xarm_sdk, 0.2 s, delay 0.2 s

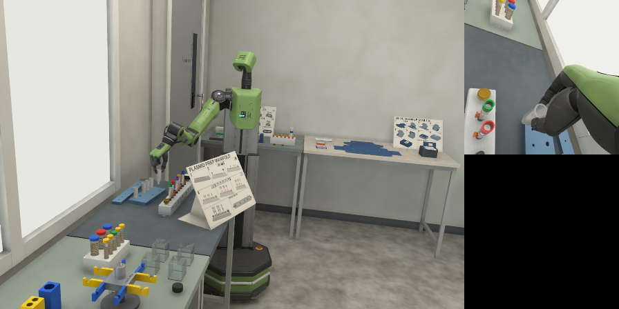R 640 -471 187, -2 -2 -100, 67 -74 0, 9, tips 15 30 124, 16 63 125, 7 45 63, -10 42 56. Base. Camera 2620 -275 803, -96 8 -25, 7 100 6
arm.set_servo_cartesian([639.7, -471.1, 186.9, 179.9, 1.8, 42.3])
arm.set_gripper_position(82)
arm.move_thumb(15.1, 29.7, 124.1)
arm.move_index(15.6, 63.2, 124.8)
arm.move_middle(6.9, 44.7, 62.9)
arm.move_ring(-10.5, 42.4, 56.1)
base.move(0.0, 0.0, 0.0)

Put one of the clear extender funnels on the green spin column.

arm.set_servo_cartesian([680.7, -419.2, 218.4, 179.9, 1.7, 54.0])
arm.set_gripper_position(0)
arm.move_thumb(15.9, 38.8, 121.2)
arm.move_index(16.9, 53.9, 122.0)
arm.move_middle(6.9, 44.7, 62.8)
arm.move_ring(-10.4, 41.9, 56.2)
base.move(-0.1, 0.0, 0.0)
